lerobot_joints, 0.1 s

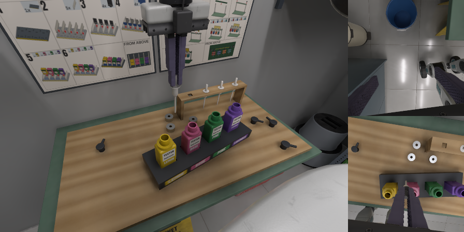R joints 130 44 -109 92 -62 98 56, 458 -247 298, 1 -1 -100, -18 -98 0, 7. L joints 126 102 -122 143 -92 97 -137, 250 360 98, 0 0 -100, 0 -100 0, 128. Torso joints 390. Base. Head -32 42. Camera 141 -45 507, 63 -40 -67, -53 -85 0
{"right_j1.pos": 130.0, "right_j2.pos": 43.8, "right_j3.pos": -109.4, "right_j4.pos": 91.9, "right_j5.pos": -62.4, "right_j6.pos": 98.5, "right_j7.pos": 55.6, "right_grip.pos": 6, "left_j1.pos": 125.9, "left_j2.pos": 101.7, "left_j3.pos": -122.2, "left_j4.pos": 142.8, "left_j5.pos": -91.6, "left_j6.pos": 97.4, "left_j7.pos": -137.0, "left_grip.pos": 100, "t1.pos": 390.5, "forward.pos": 0.0, "left.pos": 0.0, "turn_left.pos": 0.0, "pan.pos": -32.0, "tilt.pos": 41.8}

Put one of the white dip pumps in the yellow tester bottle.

{"right_j1.pos": 131.5, "right_j2.pos": 42.0, "right_j3.pos": -107.0, "right_j4.pos": 98.0, "right_j5.pos": -58.7, "right_j6.pos": 97.6, "right_j7.pos": 63.9, "right_grip.pos": 0, "left_j1.pos": 125.9, "left_j2.pos": 101.8, "left_j3.pos": -122.2, "left_j4.pos": 142.9, "left_j5.pos": -91.6, "left_j6.pos": 97.4, "left_j7.pos": -137.0, "left_grip.pos": 100, "t1.pos": 390.5, "forward.pos": -0.2, "left.pos": 0.0, "turn_left.pos": 0.0, "pan.pos": -32.0, "tilt.pos": 41.8}
